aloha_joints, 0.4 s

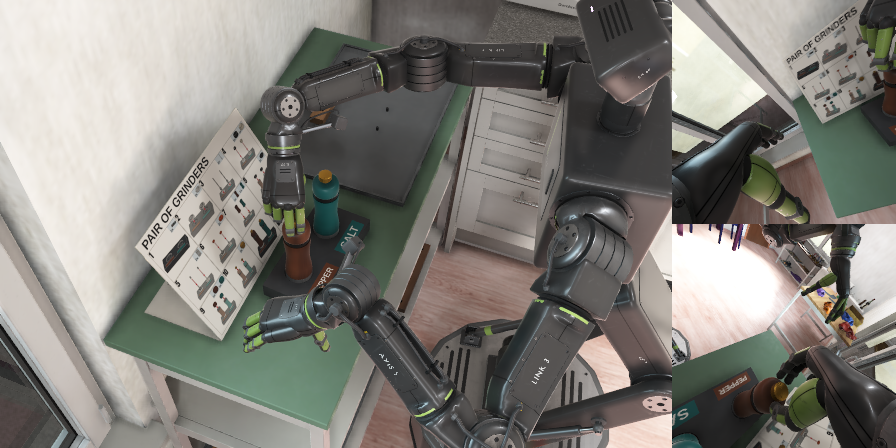R joints 86 -2 -80 43 112 -76 -65, 542 100 992, 1 0 -100, -27 96 -1, 33, tips 14 23 124, 24 71 125, 7 71 125, -10 41 66, -21 39 60. L joints 32 59 -9 114 56 -90 25, 475 369 1024, 0 0 -100, -100 0 0, 96, tips 15 12 123, 21 -106 124, 4 -106 125, -13 -107 122, -28 -104 102. Torso joints 437. Base. Camera 260 935 2085, 15 -60 -78, -97 -23 0
[0.559, 1.035, -0.159, 1.988, 0.982, -1.575, 0.436, 1.00, 0.015, 0.012, 0.123, 0.021, -0.106, 0.124, 0.004, -0.106, 0.125, -0.013, -0.107, 0.122, -0.028, -0.104, 0.102, 1.495, -0.036, -1.393, 0.747, 1.952, -1.329, -1.130, 0.35, 0.014, 0.023, 0.124, 0.024, 0.071, 0.125, 0.007, 0.071, 0.125, -0.010, 0.041, 0.066, -0.021, 0.039, 0.060, 0.437, 0.000, 0.000, 0.000]

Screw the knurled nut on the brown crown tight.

[0.559, 1.035, -0.158, 1.987, 0.983, -1.575, 0.436, 1.00, 0.015, 0.012, 0.123, 0.021, -0.106, 0.124, 0.004, -0.106, 0.125, -0.013, -0.107, 0.122, -0.028, -0.104, 0.102, 1.495, -0.019, -1.396, 0.780, 1.942, -1.307, -1.085, 0.25, 0.015, 0.027, 0.124, 0.024, 0.066, 0.125, 0.007, 0.066, 0.125, -0.010, 0.041, 0.066, -0.021, 0.039, 0.060, 0.437, 0.000, 0.000, 0.000]
